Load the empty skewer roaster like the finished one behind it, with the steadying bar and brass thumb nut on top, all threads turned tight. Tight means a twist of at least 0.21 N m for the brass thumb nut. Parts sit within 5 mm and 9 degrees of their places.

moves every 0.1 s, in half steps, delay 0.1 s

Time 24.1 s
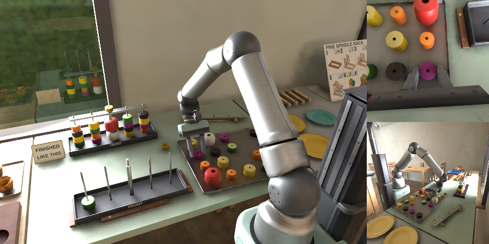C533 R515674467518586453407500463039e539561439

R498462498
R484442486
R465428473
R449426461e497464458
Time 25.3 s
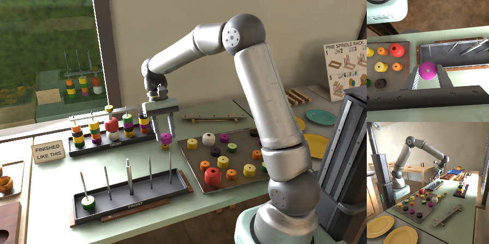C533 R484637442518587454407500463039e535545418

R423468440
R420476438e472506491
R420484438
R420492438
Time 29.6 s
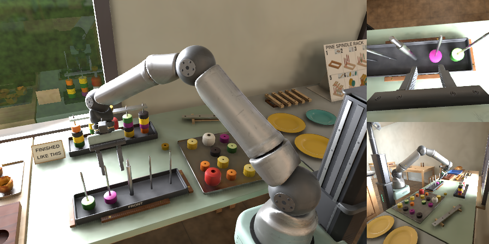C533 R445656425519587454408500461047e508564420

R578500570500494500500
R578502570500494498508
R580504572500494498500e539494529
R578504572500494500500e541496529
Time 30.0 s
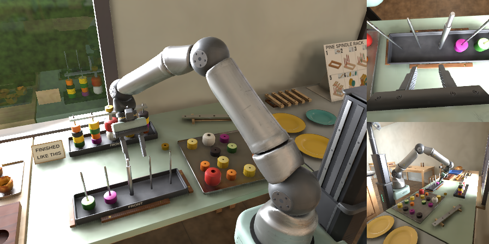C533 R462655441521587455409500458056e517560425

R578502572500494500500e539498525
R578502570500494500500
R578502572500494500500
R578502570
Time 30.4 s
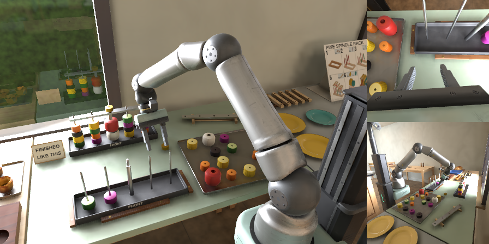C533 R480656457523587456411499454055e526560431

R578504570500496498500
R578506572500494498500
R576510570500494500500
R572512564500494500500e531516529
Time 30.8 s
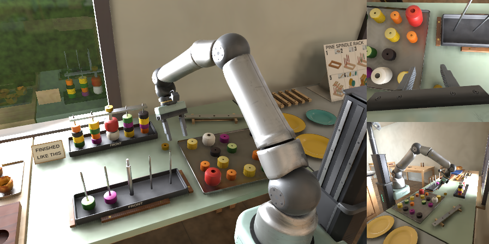C533 R497657472525586456413500450055e532561437

R553514547e525516525
R533516529
R514512514
hold
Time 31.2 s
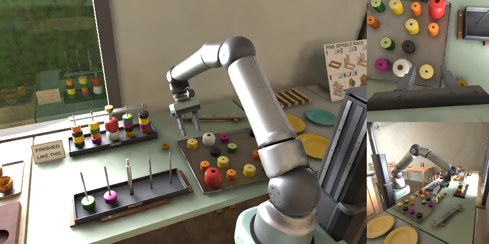C533 R509660483526586457414500448055e537565442

hold
hold
R500518500
R500538498
R498552498
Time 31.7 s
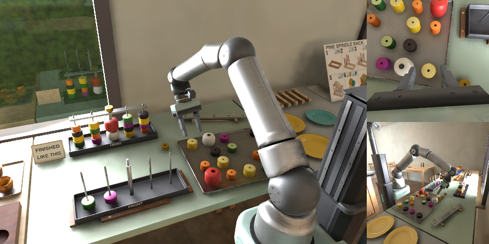C533 R510662484526587457414500448055e537566443

R498552500
R500542500
R500528500
hold
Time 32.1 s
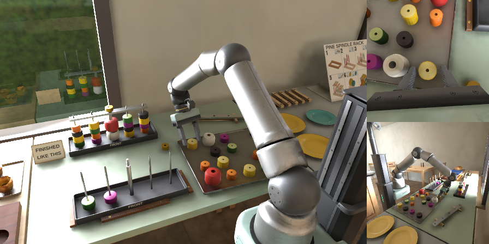C533 R509672484526586457414500448055e535571446

R500504500
hold
hold
R500500500500500500482
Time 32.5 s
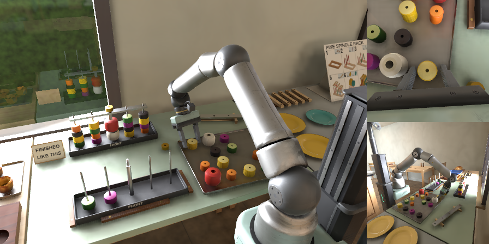C533 R509674484526586457414500448055e535572446

hold
hold
hold
R500496500
R500480500
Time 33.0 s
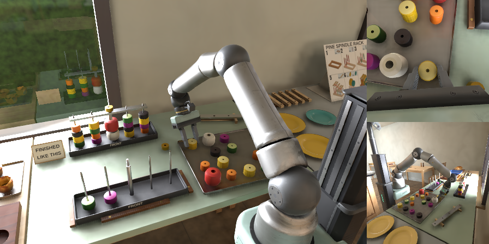C533 R509674484526586457414500448039e535572446

R498462496
R488444480
R477430461500502500500
R467428441500504500500
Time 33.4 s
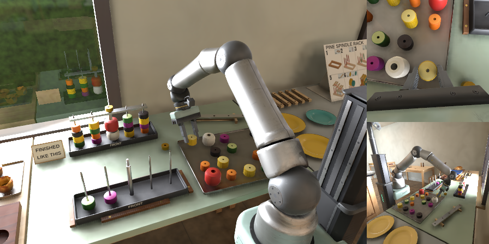C533 R508666482526586457414500448039e535567443

R458436429500506500500e503448452
R454440425500506500500e503452452
R456440425500508500500e501456450
R456442423500508500500e499460450
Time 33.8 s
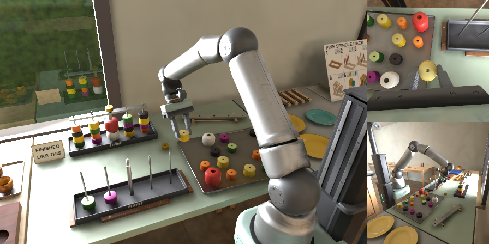C533 R500652467524587457413500451039e535555432

R454444421498506500500
R454446421498506500500
R454448421500508500500
R452452419500508500500
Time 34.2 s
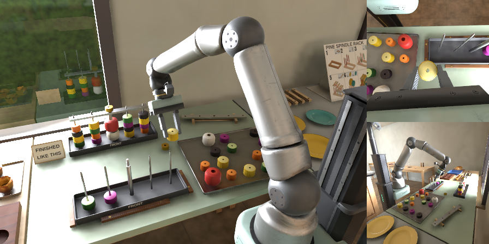C533 R490639450522587455410500456039e535547421

R452458417498506500500
R450474415498506500500
R452490419500508500500
R465508441
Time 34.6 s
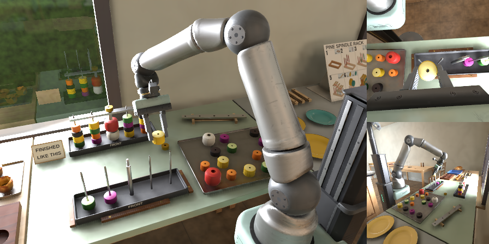C533 R479630431519587454408500461039e534541411

R481518466
R492516486
hold
hold
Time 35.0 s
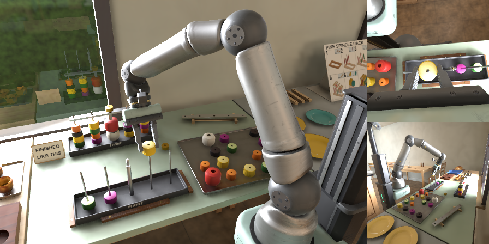C533 R474633422519587454407500463039e532541408

hold
hold
R500504500
R500510500
R502518500
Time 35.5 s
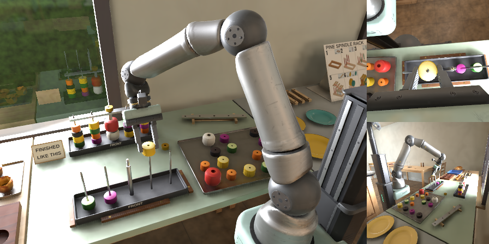C533 R474634422518587454407500463039e532541408

R502526500e496508514
R500534500
R500540502
R500554500
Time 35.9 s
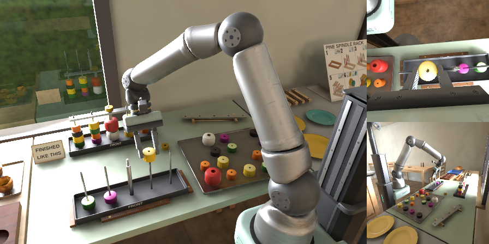C533 R474640422518587454407500463039e531543411

R500568500
R500574500
R500574500
R500576500
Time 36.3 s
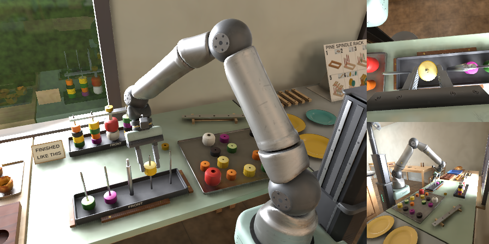C533 R474655422519587454407500463039e527547415

R500572500e477534533
R500556500
R500540502
R500526500
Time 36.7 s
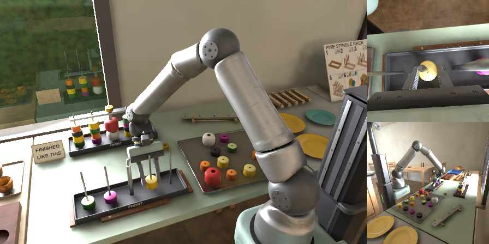C533 R474669422519587454407500463039e522554422

R500514500500502500510
R500506500
R500502500500500500500
hold
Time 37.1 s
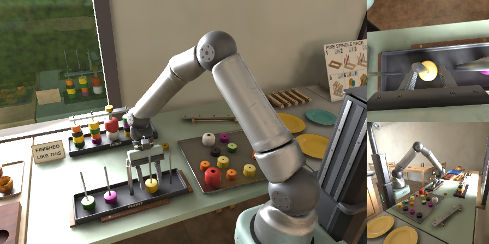C533 R474672422518587453407500464049e520556423

hold
hold
R496486508
R494470516
R495448528
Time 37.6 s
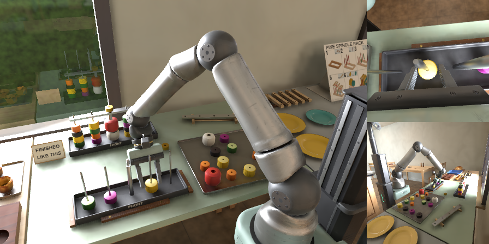C533 R473670424518587454407500463049e520556423

R501432538
R527436541
R559450539
R579468538
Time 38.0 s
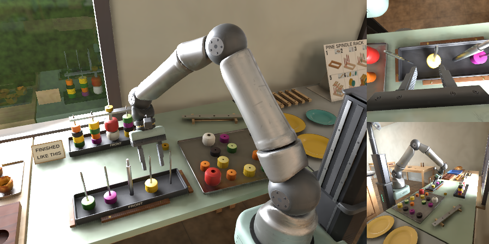C533 R477657432518587454407500464049e525551421

R587482536500500500497
R589492536500500500497e548482501
R589496538e544486505
R589500538e538488505
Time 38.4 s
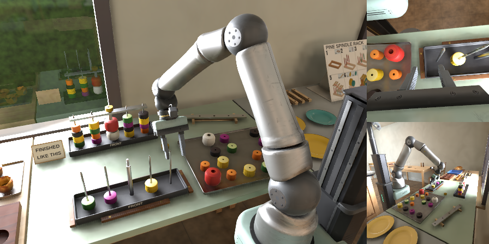C533 R496653440518587454407500464046e536545419

R587504536
R585514536
R575526532
R550532519
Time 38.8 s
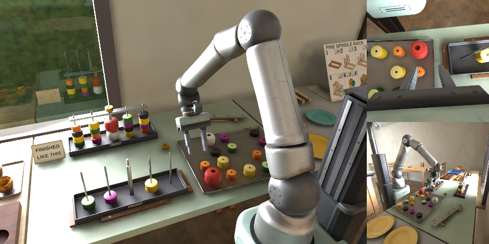C533 R515655448518587454407500464046e544543420

R524530509
R508518504
hold
hold
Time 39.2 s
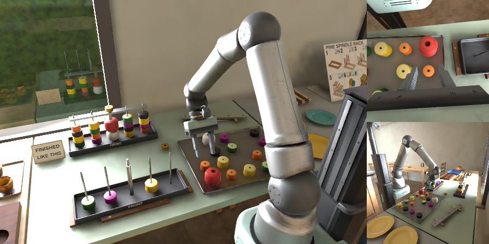C533 R520660450518587454407500464046e545545424

hold
R498520500
R500540500
R500550500
R500552498
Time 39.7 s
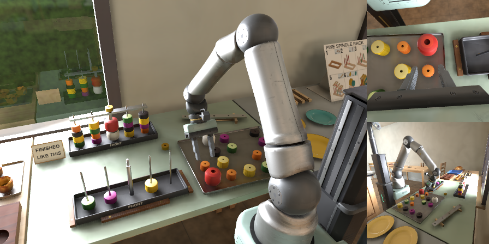C533 R520665450518587454407500464046e544547426

R500542500
R500528502e500516518
R500512500
R500502500500500500500
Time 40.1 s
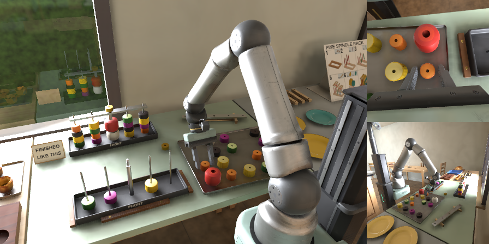C533 R520674450518587454407500463046e542552431

hold
hold
R500500500500500500484
hold
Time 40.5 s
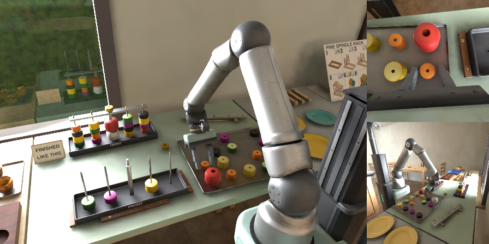C533 R520674450518587454407500463046e542552432

hold
hold
R500498500
R500484500
R498464498
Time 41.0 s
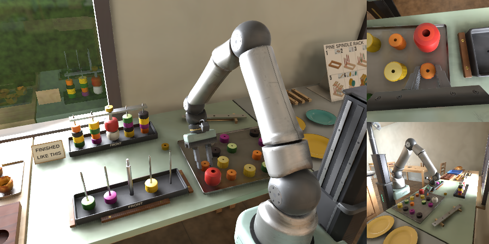C533 R520674450518587453407500463033e542552431

R488440492
R476422483
R461414473
R453418467
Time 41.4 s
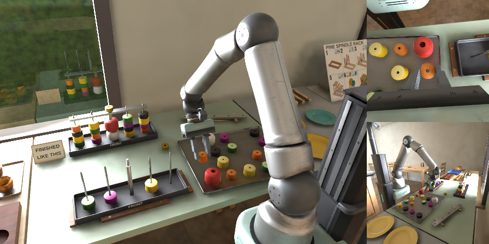C533 R517659447518587454407500463033e544546424

R449420465
R447420463
R445424461
R441428459
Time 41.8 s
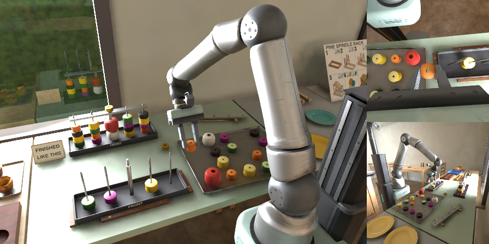C533 R505641439518587454407500463033e544539412

R437442458e497490476
R437462456
R453492469
R474516481
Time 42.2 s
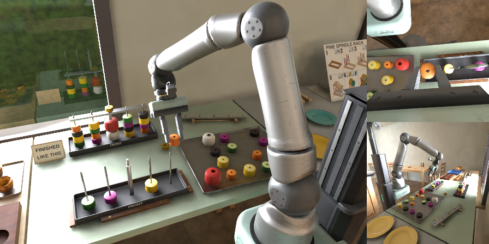C533 R492630430519587454407500463033e543537406

R490518492
hold
hold
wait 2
R500504502
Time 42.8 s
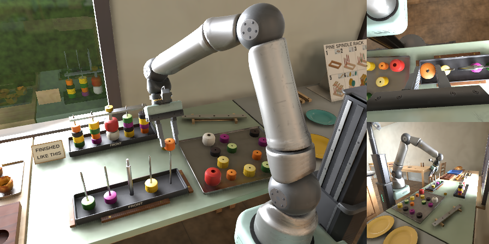C533 R490633428518587453407500463033e541538407

R502510502
R502518502
R500524500
R498534500
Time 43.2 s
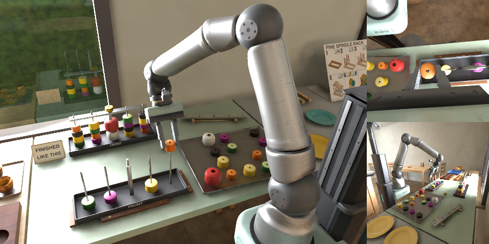C533 R490635429518587453407500463033e540538408

R500542500
R500556500
R500568500
R500574500
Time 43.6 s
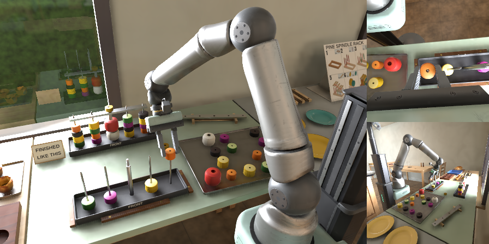C533 R490645429518587453407500463033e537541412

R502574500e481528536
R500574502e481530538
R500572502
R500558500
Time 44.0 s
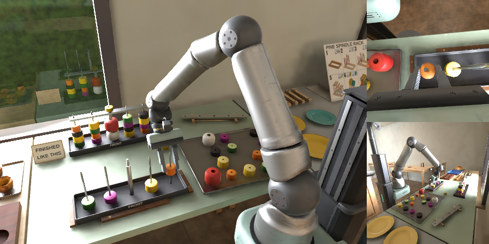C533 R490661429518586453407500463033e532547420

R500540500
R500524500
R500514500500500500510
R500506500500500500508
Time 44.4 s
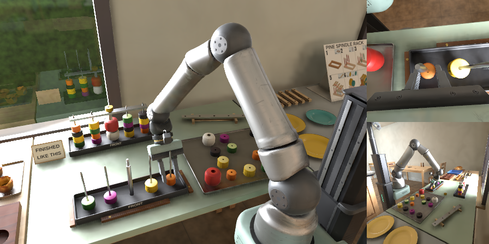C533 R490671429518587453407500463033e528552424

hold
R500500500
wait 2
R496486508
R494468518
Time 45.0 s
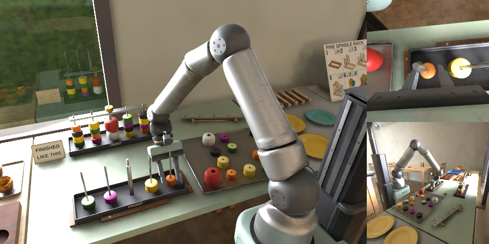C533 R490672429518587453407500464041e528552424

R491446530
R491430542
R509438560
R532454573
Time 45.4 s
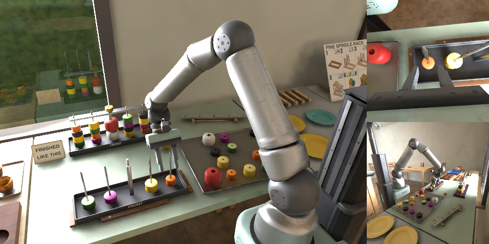C533 R488661435518587454407500463041e531549422

R548470581e531502521
R556480581500500500524e531506527
R560488579e527510527
R560492577
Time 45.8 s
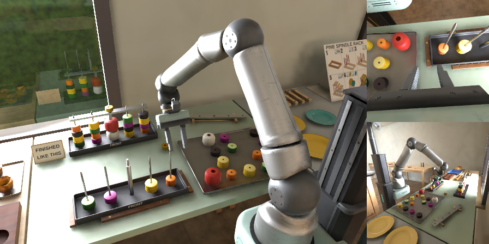C533 R497653452518587453407500463045e537549426

R562494579
R562496579
R562498579
R562504577
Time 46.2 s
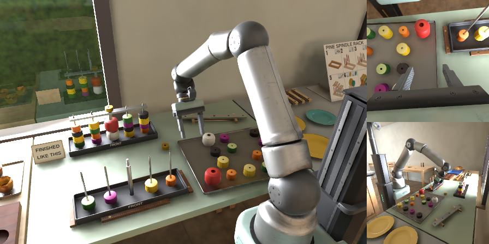C533 R511652470518587453407500463065e541553432

R558512575
R554522569
R537528547
R521528524
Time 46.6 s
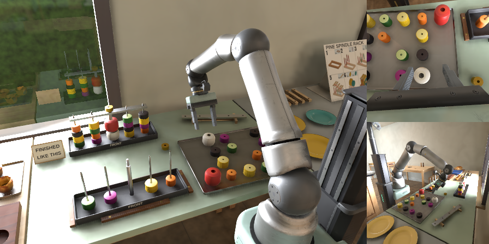C533 R524654486518587453407500463065e545560441

R506516508e508510512
hold
R500500500
hold
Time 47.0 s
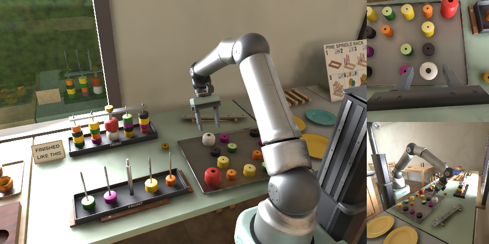C533 R527658489518587453407500464065e546563444

R500504500
R500518500
R500536498
R498550498
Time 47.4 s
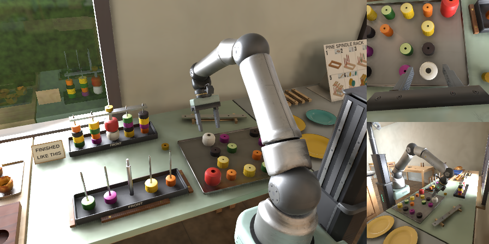C533 R527660489518587454407500463065e546563444

R500554500
R500542500
R500526500
R500514500
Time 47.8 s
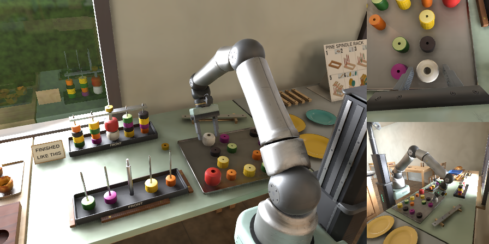C533 R526670489518587453407500463065e545568448

hold
hold
hold
R500498500500500500484
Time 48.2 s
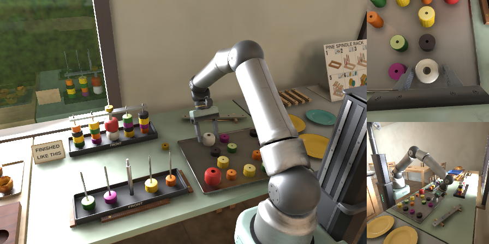C533 R526672489518587454407500463065e545569448

hold
R500500500
hold
R500490500
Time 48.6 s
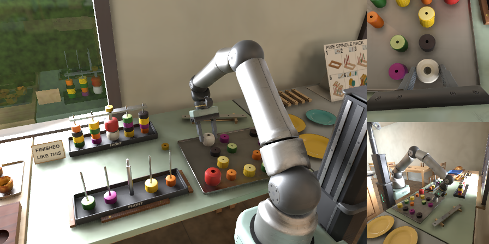C533 R526672489518587454407500463051e545569448

R500472500
R494448492
R482426480
R465422463
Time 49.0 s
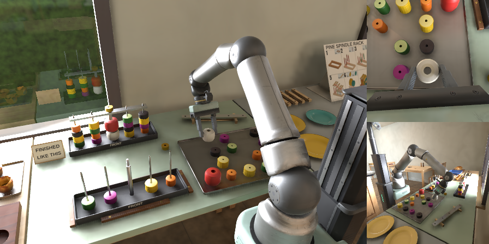C533 R525663488518587454407500463051e545566446

R447438443
R432454430e487460454
R428460426
R430462426
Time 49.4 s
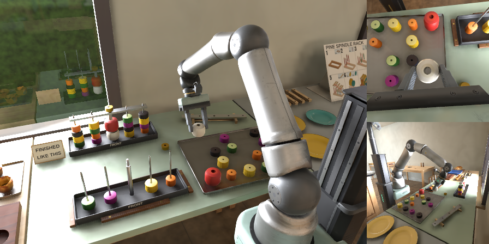C533 R513650475518587454407500463051e543555436

R428464424
R428466424
R428466424
R430464424
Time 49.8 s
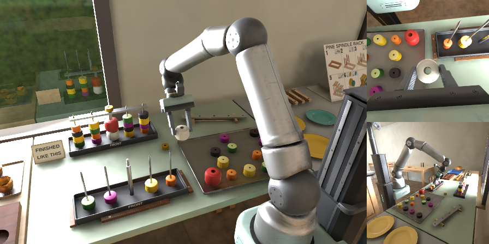C533 R497643458518587454407500463051e538549426

R430464424e487484468
R428466426
R428466426
R428466424
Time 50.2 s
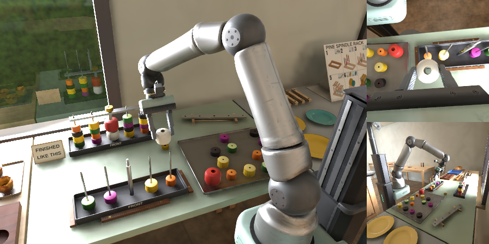C533 R481635441519587454407500463051e534545418

R428466424
R428472424
R428482424
R440496437
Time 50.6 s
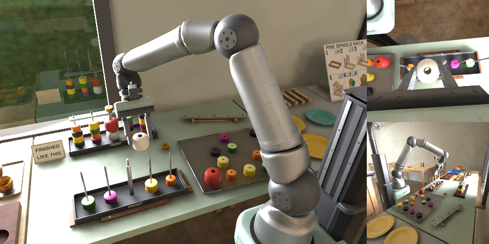C533 R465628424519587454407500463051e529544411

R461516459
R482520480
R494512492
hold
